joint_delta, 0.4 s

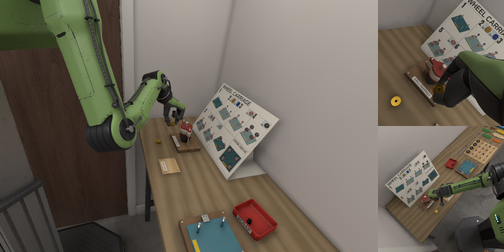R joints -14 25 123 -78 43, 396 -297 136, 0 0 -100, 87 -49 0, 10, tips 15 29 124, 16 63 125, 6 44 64, -10 42 57. Torso joints 902. Base. Camera -287 -607 533, 83 28 -47, 38 -92 12

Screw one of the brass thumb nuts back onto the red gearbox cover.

R573541427449601490t501512497i501489497m500501499r500501499 B500500500
